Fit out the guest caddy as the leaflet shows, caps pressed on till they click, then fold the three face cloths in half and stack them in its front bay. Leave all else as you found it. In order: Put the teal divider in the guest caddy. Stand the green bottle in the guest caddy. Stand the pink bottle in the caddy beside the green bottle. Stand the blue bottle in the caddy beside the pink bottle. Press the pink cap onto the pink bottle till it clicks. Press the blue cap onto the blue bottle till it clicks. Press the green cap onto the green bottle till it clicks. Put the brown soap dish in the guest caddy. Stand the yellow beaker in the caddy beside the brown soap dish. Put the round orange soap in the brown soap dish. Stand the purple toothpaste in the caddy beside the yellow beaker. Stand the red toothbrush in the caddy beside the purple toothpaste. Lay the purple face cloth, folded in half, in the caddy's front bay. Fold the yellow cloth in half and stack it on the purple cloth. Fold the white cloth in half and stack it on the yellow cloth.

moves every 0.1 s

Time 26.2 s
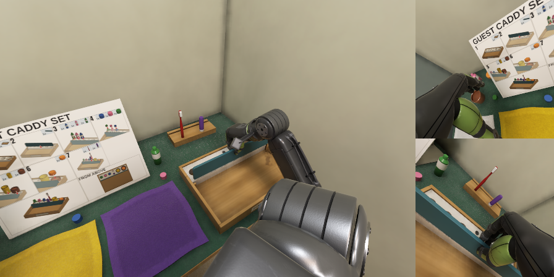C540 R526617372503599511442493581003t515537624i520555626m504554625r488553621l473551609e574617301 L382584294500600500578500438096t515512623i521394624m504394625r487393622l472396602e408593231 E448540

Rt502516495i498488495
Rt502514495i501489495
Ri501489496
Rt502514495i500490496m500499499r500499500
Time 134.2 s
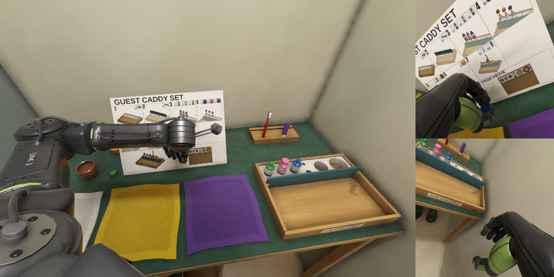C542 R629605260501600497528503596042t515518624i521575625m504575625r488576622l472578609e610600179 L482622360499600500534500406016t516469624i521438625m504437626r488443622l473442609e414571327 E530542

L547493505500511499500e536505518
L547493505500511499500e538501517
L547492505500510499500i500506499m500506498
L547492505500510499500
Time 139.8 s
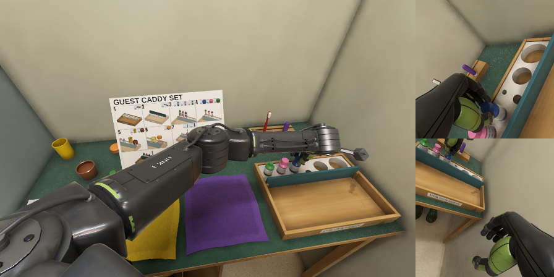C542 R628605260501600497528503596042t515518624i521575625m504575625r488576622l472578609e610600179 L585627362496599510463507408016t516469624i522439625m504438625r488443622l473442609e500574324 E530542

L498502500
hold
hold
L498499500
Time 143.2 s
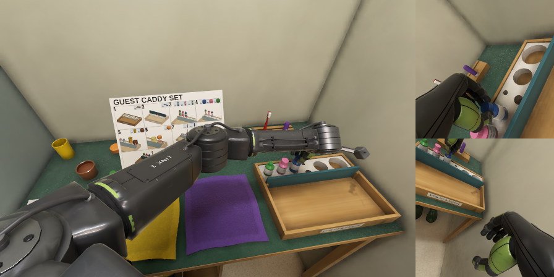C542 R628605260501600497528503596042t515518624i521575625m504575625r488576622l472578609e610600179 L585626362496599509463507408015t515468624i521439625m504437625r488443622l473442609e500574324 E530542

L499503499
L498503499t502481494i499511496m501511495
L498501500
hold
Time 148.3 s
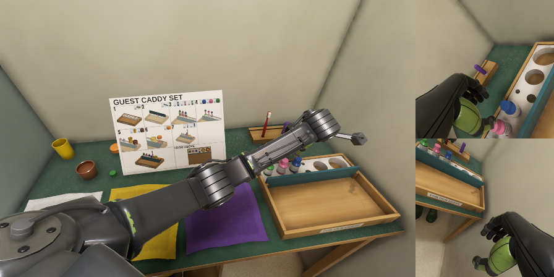C542 R628605260501600497528503596042t515518624i521575625m504575625r488576622l472578609e609600180 L577616364496600509466507406036t515479624i521428625m504428625r488427622l472426609e500594314 E530542

L455496513497493498500e466507521
L452497513497492498500e467511514
L452496513497492499500
L452496512497493499500e466506512
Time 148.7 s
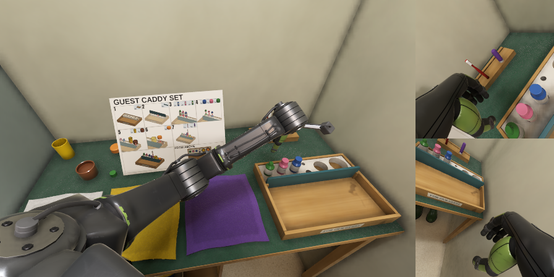C542 R628605260501600497528503596042t515518624i521575625m504575625r488576622l472578609e610600179 L558615369498600505477504403036t515479624i521428625m504428625r488427622l472426609e486598320 E530542

L451497511497493499500e462503514
L450498509498493499500e462505510
L449498506498493499500
L449498502498495499500
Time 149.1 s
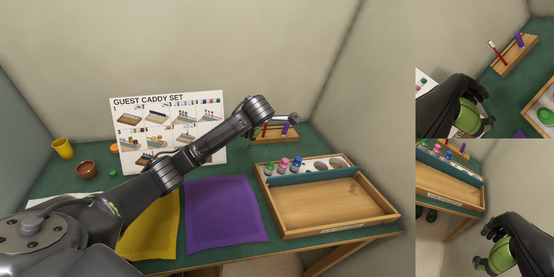C542 R628605260501600497528503596042t515518624i521575625m504575625r488576622l472578609e610600179 L537614373500600501487501401036t515479624i521428625m504428625r488427622l472425609e469601324 E530542

L448499499499496500500
L448500496500497500500
L448501494500497501500
L448501493500497501500
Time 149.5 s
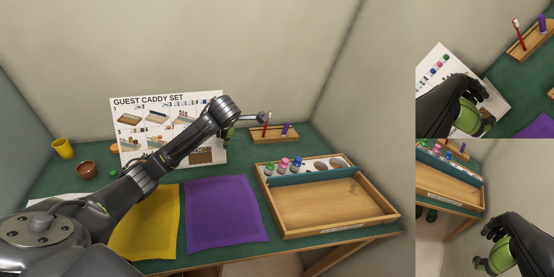C542 R629605260501600497528503596042t515518624i521575625m504575625r488576622l472578609e610600179 L515614372500600501492501400036t515479624i521428625m504428625r488427622l472425609e452605322 E530542

L448500493500496500500
L448500493499496500500
L449500493499497500500e456498487
L449500493500497500500e454496485
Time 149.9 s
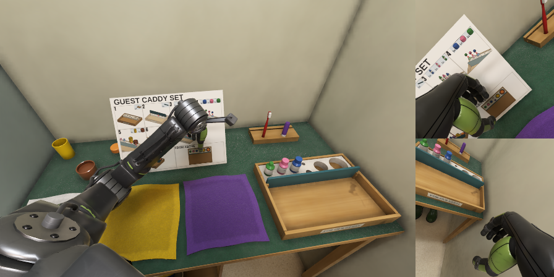C542 R629605260501600497528503596042t515518624i521575625m504575625r488576622l472578609e610600179 L493615369500600501498501400036t515479624i521428625m504428625r488427622l472425609e433606317 E530542

L448500493500497500500
L448501493500497501500
L449500493500497501500
L449500493500496500500
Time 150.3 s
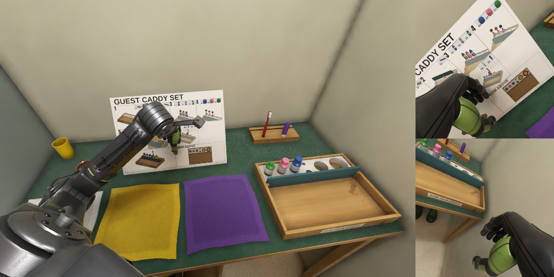C542 R629605260501600497528503596042t515518624i521575625m504575625r488576622l472578609e611600180 L472615367500600501502501400036t515479624i521428625m504428625r488427622l472426609e414604308 E530542

L449500493500496500500
L449500493500497500500
L449501493500497500500
L449501493500497500500
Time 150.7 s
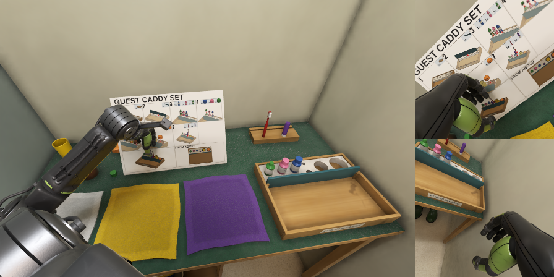C542 R629605260501600497528503596042t515518624i521575625m504575625r488576622l472578609e611600180 L452615364501600501507501400036t515479624i521428625m504428625r488427622l472426609e400601293 E530542

L450500493500497501500
L451500493500496501500
L454501494
L462503496499497500500
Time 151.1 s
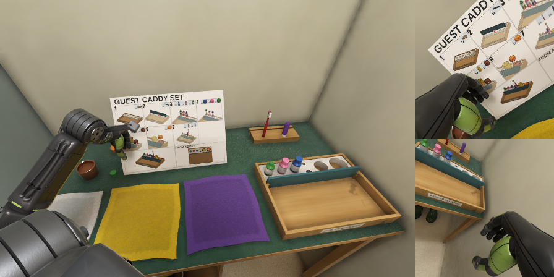C542 R629604260501600497528503596042t515518624i521575625m504575625r488576622l472578609e611600180 L429616361500600501512501401036t515479624i521428625m504428625r488427622l472426609e396604280 E530542

L471505499
L476507501500499501500
L479508502
L481510503
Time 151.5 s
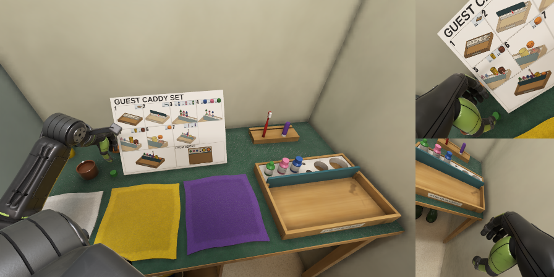C542 R629604260501600497528503596042t515518624i521575625m504575625r488576622l472578609e611600180 L418618361500600501513501401036t515479624i521428625m504428625r488427622l472425609e396605274 E530542

L482511504
L482511504
L483511503
L487513502
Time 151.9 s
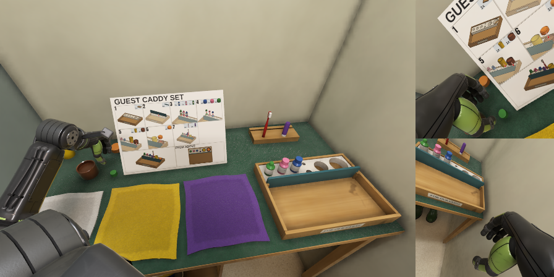C542 R629604260501600497528503596042t515518624i521575625m504575625r488576622l472578609e611600180 L410624363500600500513500401036t515479624i521428625m504428625r488427622l472426609e397606272 E530542

L492514502
L497514501
L499514500
L501515500
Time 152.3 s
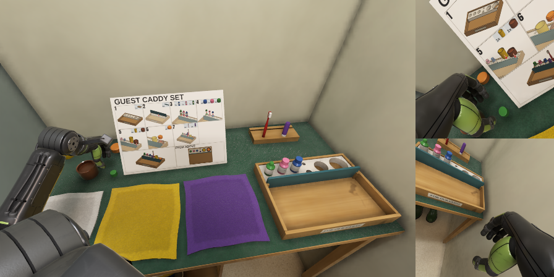C542 R629604260501600497528503596042t515518624i521575625m504575625r488576622l472578609e611600180 L407630364500600501513501401036t515479624i521428625m504428625r488427622l472425609e398608270 E530542

L501515500
L500513500
L500510500
L500505500
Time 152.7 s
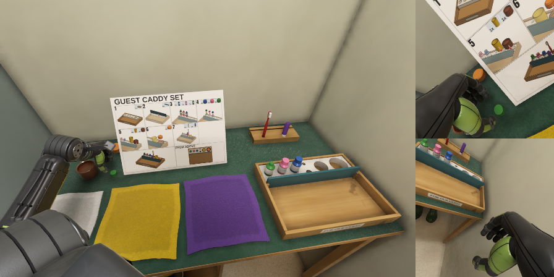C542 R629604260501600497528503596042t515518624i521575625m504575625r488576622l472578609e611600180 L407636364500600501514501401036t515479624i521428625m504428625r488427622l472425609e399610268 E530542

hold
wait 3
L501499500
L502499500
hold
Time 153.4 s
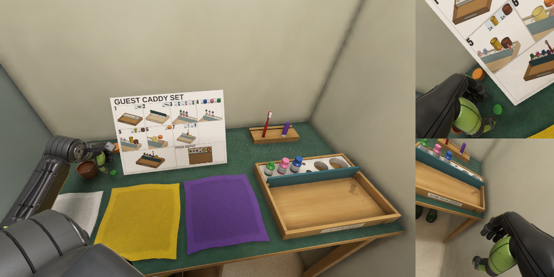C542 R629604260501600497528503596042t515518624i521575625m504575625r488576622l472578609e611600180 L408637364500600501514501401036t515479624i521428625m504428625r488427622l472426609e399610268 E530542

hold
hold
L501503501t500497500r500501500l500501500
L502506501t501492499i500502500m500501500
L503508501499500499500t500498500i500500501m499500500
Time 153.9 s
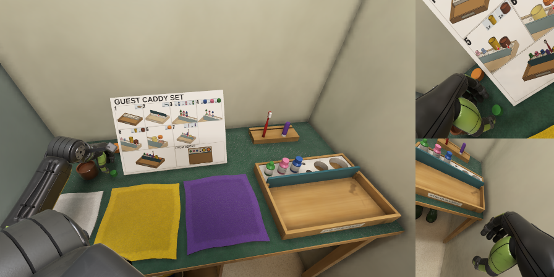C542 R629604260501600497528503596042t515518624i521575625m504575625r488576622l472578609e611600180 L408638364500600501514501401033t515476624i521428625m504428625r488428622l472426609e400610268 E530542

L503509501t500502500i500501500m500501500
L502510500
L501510500
L501509500
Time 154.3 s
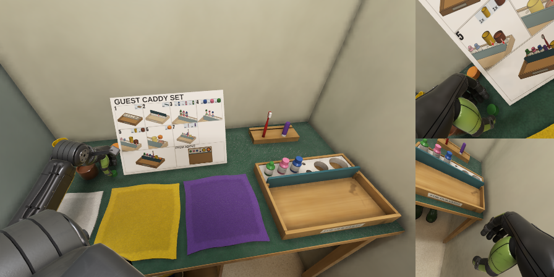C542 R629604260501600497528503596042t515518624i521575625m504575625r488576622l472578609e611600180 L409642364501600500514500401033t515477624i521429625m504429625r488428622l472426609e401611268 E530542

L500508500
L500509500
L500509500
L501508500
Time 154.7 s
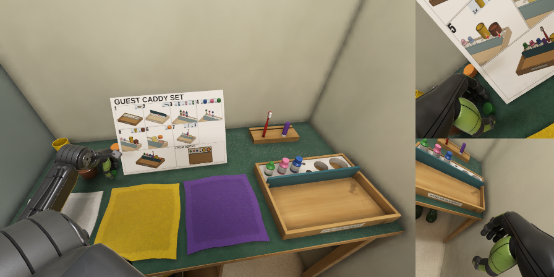C542 R629604260501600497528503596042t515518624i521575625m504575625r488576622l472578609e611600180 L409646364500600500514500401034t515478624i521429625m504429625r488428622l472426609e402613267 E530542

L500507500
hold
L500500500
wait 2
Lt500496500i500503500m500504500r500505500l500505500
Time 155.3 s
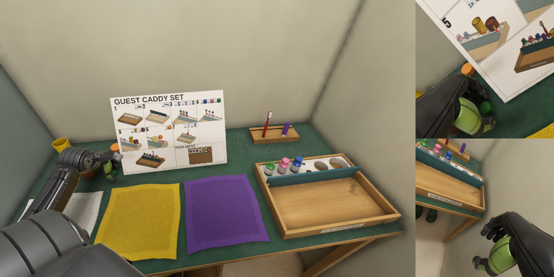C542 R629604260501600497528503596042t515518624i521575625m504575625r488576622l472578609e611600180 L409648364500600500514500401034t515478624i521429625m504429625r488428622l472426609e403613267 E530542

hold
Li500503500m500504500r500506500l500505500
Lt500497500i500503500m500504500r500506500l500505500
Lt500497500i500503500m500504500r500506500l500505500
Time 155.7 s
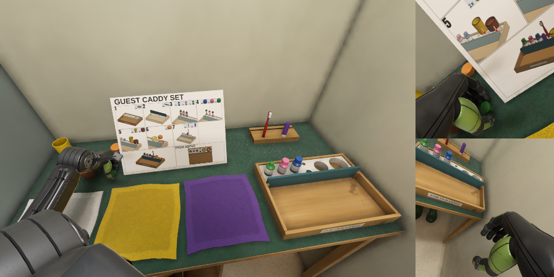C542 R629604260501600497528503596042t515518624i521575625m504575625r488576622l472578609e611600180 L409648364500600500514500401025t515474624i521433625m504434625r488435622l472432609e403613267 E530542

Lt500497500i500503500m500504500r500506500l500505500
Lt500497500i500503500m500504500r500506500l500505500
Lt500496500i500503500m500504500r500506500l500505500
Lt500501500i500503500m500499500r500506500l500505500
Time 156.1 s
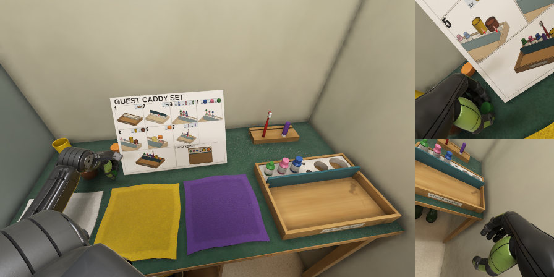C542 R629604260501600497528503596042t515518624i521575625m504575625r488576622l472578609e611600180 L409648364500600500514500401019t515471624i521437625m504437626r488443622l472439609e403613267 E530542

Li500504500r500506500l501505500
Ll501505500
Lt500495499i500499500m500502500r500496500l500498500
Lt501489498i500501499m500503499l500497500
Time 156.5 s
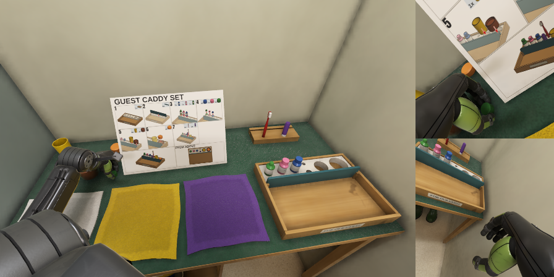C542 R629604260501600497528503596042t515518624i521575625m504575625r488576622l472578609e611600180 L409648364500600500514500401020t515473624i521439625m504436625r488447622l473444609e403613267 E530542

hold
Li500504499m500503499
Lt500492498i500506499m500504499
Lt500490497i500507498m500505498
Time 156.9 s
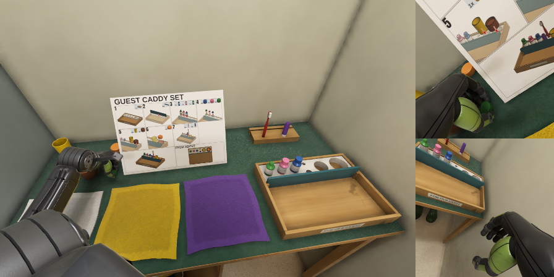C542 R629604260501600497528503596042t515518624i521575625m504575625r488576622l472578609e611600180 L409648364500600500514500401017t516469624i521437625m504437625r488442622l472441609e403613267 E530542

hold
Lt501489497i499507498m500506498r500501499l500501500
L500497500t501488497
L500493500
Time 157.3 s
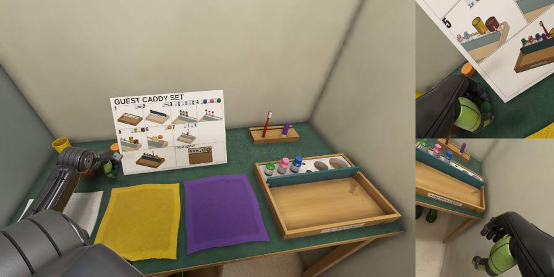C542 R629604260501600497528503596042t515518624i521575625m504575625r488576622l472578609e611600180 L409648364500600500514500401017t516469624i521438625m504437625r488443621l472441609e403613267 E530542

L500485499e494493501
L500476499
L500471499i500508498
L500468499
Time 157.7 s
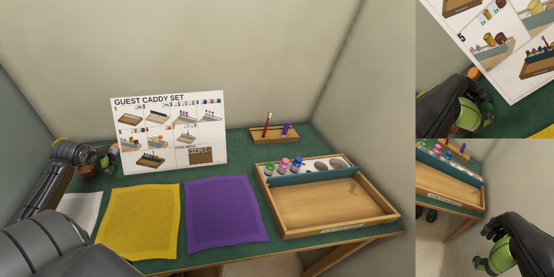C542 R629605260501600497528503596042t515518624i521575625m504575625r488576622l472578609e611600180 L409640364500600500514500401016t516469624i521438625m504437625r488443621l472441609e400610268 E530542

L500468499t500487496
L500468500
L504469498
L511469496
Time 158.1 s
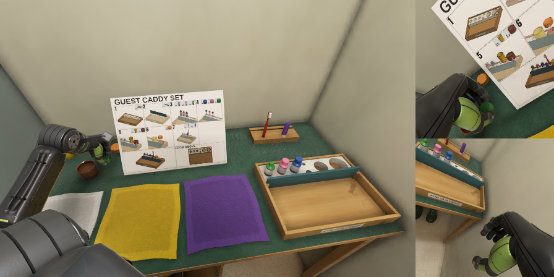C542 R629605260501600497528503596042t515518624i521575625m504575625r488576622l472578609e611600180 L410626363500600500514500401016t515469624i521438625m504437625r488443621l472441609e397607271 E530542

L521473495
L532477494
L541484495500501500500i499508497
L547490500500503500500t501485496i499509497m501506498
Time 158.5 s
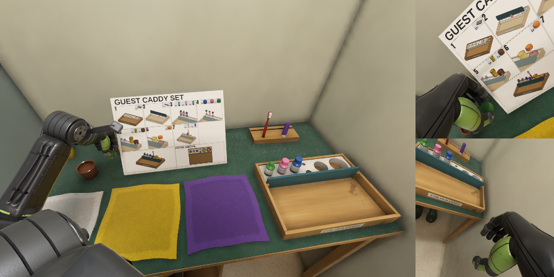C542 R629605260501600497528503596042t515518624i521575625m504575625r488576622l472578609e611600180 L420617361500600500513500401016t515469624i521438625m504437625r488443621l472441609e396605277 E530542

L550495504500504500500
L551498505500503500500t501484495
L551499506500503500500m500507497
L551498506500504500500
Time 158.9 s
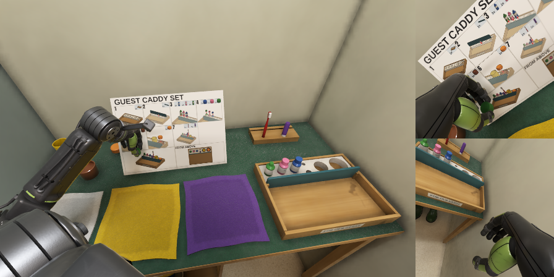C542 R629605260501600497528503596042t515518624i521575625m504575625r488576622l472578609e611600180 L444616363500600500508500400016t515469624i521438625m504437626r488443621l472441609e398601289 E530542

L551498506500504500500
L551499506500504499500
L551499505500504499500
L552499505500504499500
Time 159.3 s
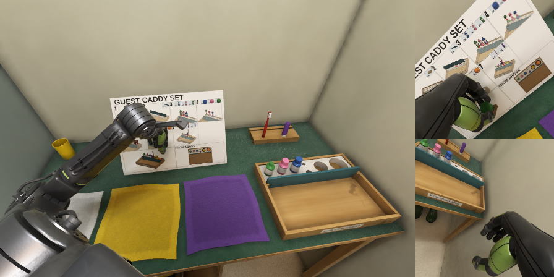C542 R629605260501600496528503596042t515518624i521575625m504575625r488576622l472578609e611600180 L463615365500600500503500400016t515469624i521438625m504437625r488443621l472441609e408600305 E530542

L552499506500504499500
L552499506500504500500
L551499505500504500500t501487496i500508497m501506498
L551499505500504500500t500490497i500507498m501505498
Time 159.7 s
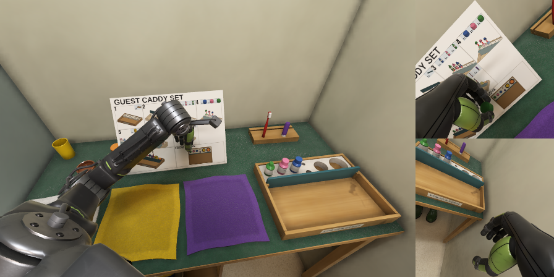C542 R629605260501600496528503596042t515518624i521575625m504575625r488576622l472578609e610600179 L488615368499600500497500400016t515469624i521438625m504437625r488443621l472441609e426604316 E530542

L551499505500504499500
L550498505500504499500i499506498
L550498503501504499500t501487497i499507498m500506498
L549499501501504500500t501485496i499508497
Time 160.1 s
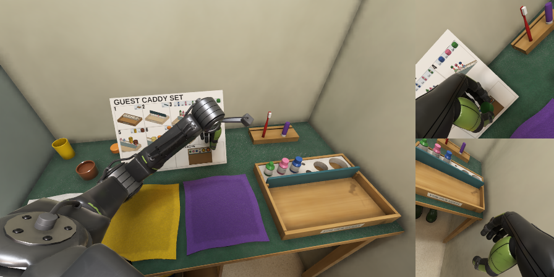C542 R629605260501600496528503596042t515518624i521575625m504575625r488576622l472578609e610600179 L510615370500600500491500400017t515470624i521439625m504437625r488443621l472441609e446604322 E530542

L546500498501504500500
L541500495501504500500t501489497i499506498m500505498
L537500493502503500500
L536499491502503500500
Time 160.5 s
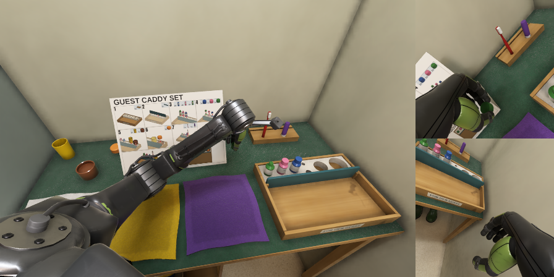C542 R629605260501600497528503596042t515518624i521575625m504575625r488576622l472578609e610600179 L529615369499600501485501401016t515469624i520438625m504437625r488443621l472441609e461603324 E530542

L535500488502503501500t500489497m501505498
L535501487502503501500
L535500487502504501500e526494498
L535500486502504501500e523488502
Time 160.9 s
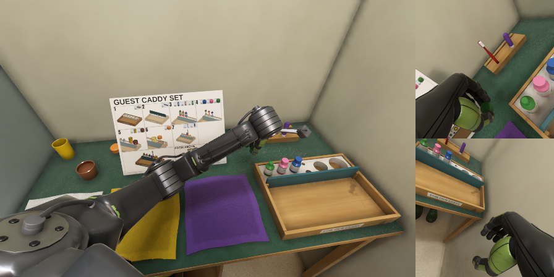C542 R628605260501600497528503596042t515518624i521575625m504575625r488576622l472578609e610600179 L545616363497600504480503402017t515469624i520438625m504437625r488443621l472441609e473602323 E530542

L533500487502503501500e522486503
L530501488502503500500e522490499
L523503491
L514507494501501500500
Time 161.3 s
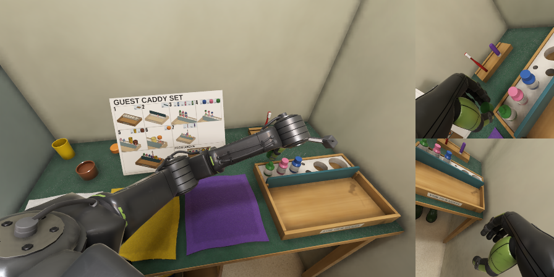C542 R628605260501600497528503596042t515518624i521575625m504575625r488576622l472578609e610600179 L558617359496600507476506403017t515469624i520438625m504437625r488443621l472441609e482597323 E530542

L507510497
L501512499
L499511499
L498510500
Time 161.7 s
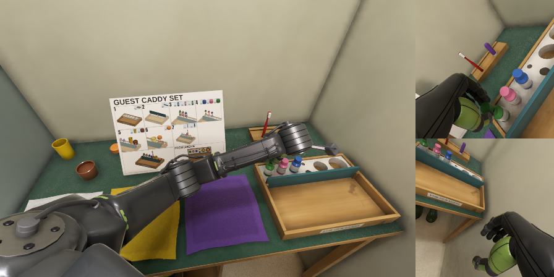C542 R628605260501600497528503596042t515518624i521575625m504575625r488576622l472578609e610600179 L560622358496600507476506403017t515469624i520438625m504437625r488443621l472441609e483599321 E530542

L499506500
hold
L499500499
hold
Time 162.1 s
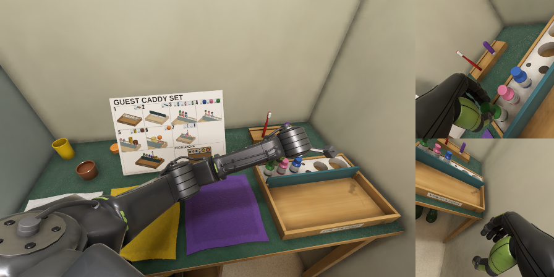C542 R628605260501600497528503596042t515518624i521575625m504575625r488576622l472578609e610600179 L560624358496600507476506403017t515469624i520438625m504437625r488443621l472441609e483600320 E530542

hold
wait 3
L497498500
hold
hold
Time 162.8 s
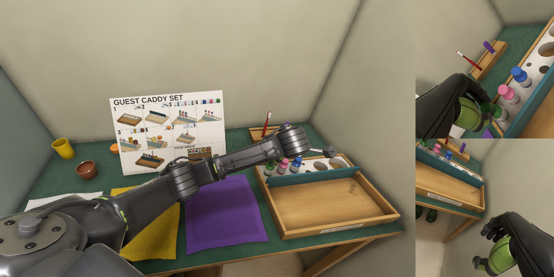C542 R628605260501600497528503596042t515518624i521575625m504575625r488576622l472578609e610600179 L560624358496600507476506403017t515469624i520438625m504437625r488443621l472441609e482600320 E530542

hold
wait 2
L498499499501501499500
L498499499502501499500
L498500500502500499500
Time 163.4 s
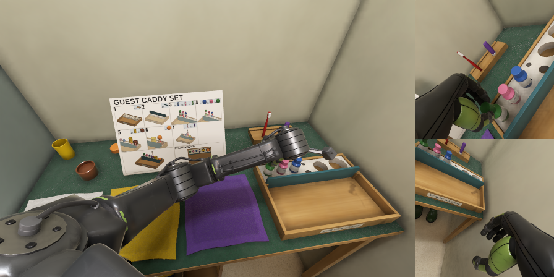C542 R628605260501600497528503596042t515518624i521575625m504575625r488576622l472578609e610600179 L559624358497600509475508403017t515469624i520438625m504437625r488443621l472441609e481601320 E530542

L499499500502500499500
L498499499502500500500
L498499499502500500500
L498500500
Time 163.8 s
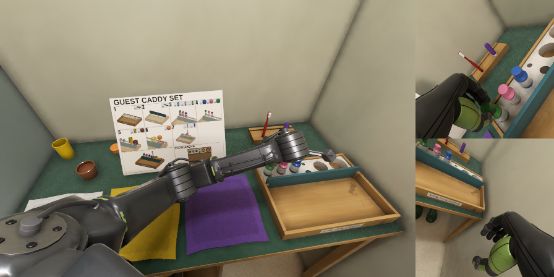C542 R628605260501600497528503596042t515518624i521575625m504575625r488576622l472578609e610600179 L559624358497599512475511404017t515469624i520438625m504437625r488443621l472441609e481601320 E530542

L499501500
L499502500
L499502500
L498502500
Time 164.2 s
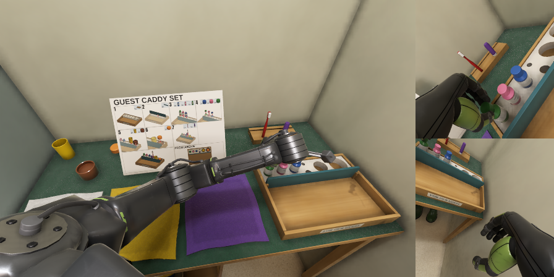C542 R628605260501600497528503596042t515518624i521575625m504575625r488576622l472578609e610600179 L559625358497599512475511404017t515469624i520438625m504437625r488443621l472441609e481602320 E530542

hold
L499501499
L499502499
L499502500
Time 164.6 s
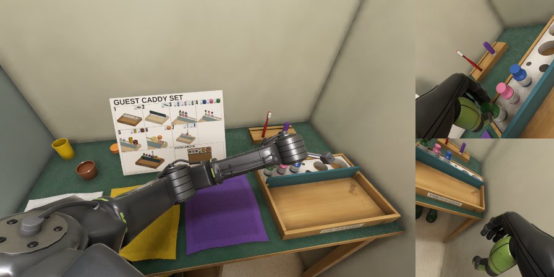C542 R628605260501600497528503596042t515518624i521575625m504575625r488576622l472578609e610600179 L559626358497599512475511404017t515469624i520438625m504437625r488443621l472441609e480602320 E530542

L499501500
L498501500
L498502499
L498503500
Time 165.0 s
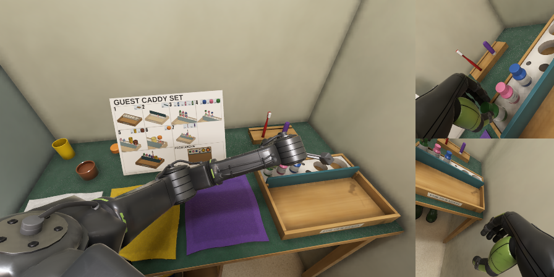C542 R628605260501600497528503596042t515518624i521575625m504575625r488576622l472578609e610600180 L559627358497599512475511404017t515469624i520438625m504437625r488443621l472441609e480602320 E530542

L499503500t500488497i500507498m500506498
L499499500t500485495i500508497m500507497
Lt500484495i500509497
hold
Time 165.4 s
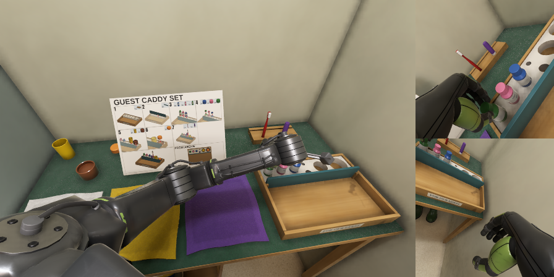C542 R628605260501600497528503596042t515518624i521575625m504575625r488576622l472578609e610600180 L560627358497599512475511404016t515469624i521439625m504437625r488443621l472441609e480602320 E530542

hold
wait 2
Lt501484495
L498500500t502480493i500511497m501508497
L498501500t502479493
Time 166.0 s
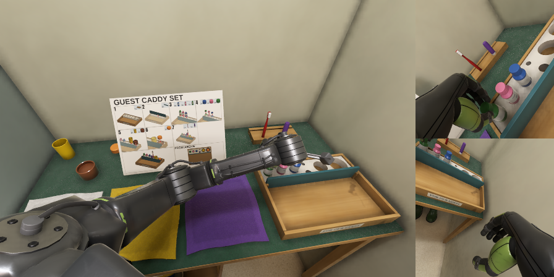C542 R628605260501600497528503596042t515518624i521575625m504575625r488576622l472578609e610600180 L560627358497599512475511404016t515469624i521439625m504437625r488443621l472441609e480602320 E530542

L498502500i499511496m501509496
hold
L498502500
L498503500
